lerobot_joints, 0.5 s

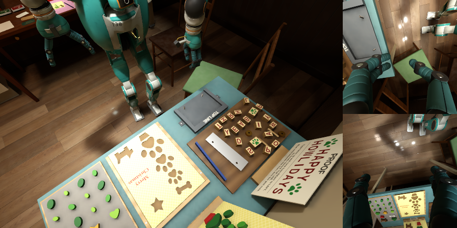R joints 114 90 -90 121 111 -86 -38, 370 -290 265, 0 0 -100, 0 100 0, 126, tips 0 -75 146, 12 74 147, -12 74 147. L joints 106 50 -98 83 -73 74 -135, 530 155 154, 0 0 -100, -100 8 0, 40, tips 0 29 145, 12 -28 147, -12 -28 147. Torso joints 477. Base. Camera 1016 -213 664, -47 25 -85, 50 86 -3
{"right_j1.pos": 113.6, "right_j2.pos": 90.5, "right_j3.pos": -90.5, "right_j4.pos": 121.2, "right_j5.pos": 110.9, "right_j6.pos": -85.7, "right_j7.pos": -37.9, "right_grip.pos": 100, "right_thumb_x.pos": 0.0, "right_thumb_y.pos": -74.9, "right_thumb_z.pos": 145.6, "right_index_x.pos": 11.5, "right_index_y.pos": 73.6, "right_index_z.pos": 146.7, "right_middle_x.pos": -11.5, "right_middle_y.pos": 73.6, "right_middle_z.pos": 146.7, "left_j1.pos": 106.5, "left_j2.pos": 50.4, "left_j3.pos": -98.1, "left_j4.pos": 83.1, "left_j5.pos": -72.8, "left_j6.pos": 73.6, "left_j7.pos": -134.6, "left_grip.pos": 31, "left_thumb_x.pos": 0.0, "left_thumb_y.pos": 28.9, "left_thumb_z.pos": 145.4, "left_index_x.pos": 11.5, "left_index_y.pos": -27.8, "left_index_z.pos": 146.6, "left_middle_x.pos": -11.5, "left_middle_y.pos": -27.8, "left_middle_z.pos": 146.6, "t1.pos": 476.7, "forward.pos": 0.0, "left.pos": 0.0, "turn_left.pos": 0.0}

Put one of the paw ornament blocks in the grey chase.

{"right_j1.pos": 113.7, "right_j2.pos": 90.4, "right_j3.pos": -90.4, "right_j4.pos": 121.2, "right_j5.pos": 111.0, "right_j6.pos": -85.8, "right_j7.pos": -37.8, "right_grip.pos": 100, "right_thumb_x.pos": 0.0, "right_thumb_y.pos": -74.9, "right_thumb_z.pos": 145.6, "right_index_x.pos": 11.5, "right_index_y.pos": 73.6, "right_index_z.pos": 146.8, "right_middle_x.pos": -11.5, "right_middle_y.pos": 73.6, "right_middle_z.pos": 146.8, "left_j1.pos": 106.5, "left_j2.pos": 50.5, "left_j3.pos": -98.1, "left_j4.pos": 83.1, "left_j5.pos": -72.8, "left_j6.pos": 73.6, "left_j7.pos": -134.7, "left_grip.pos": 32, "left_thumb_x.pos": 0.0, "left_thumb_y.pos": 28.8, "left_thumb_z.pos": 145.8, "left_index_x.pos": 11.5, "left_index_y.pos": -27.7, "left_index_z.pos": 146.7, "left_middle_x.pos": -11.5, "left_middle_y.pos": -27.7, "left_middle_z.pos": 146.7, "t1.pos": 476.7, "forward.pos": 128.6, "left.pos": -21.3, "turn_left.pos": 2.7}
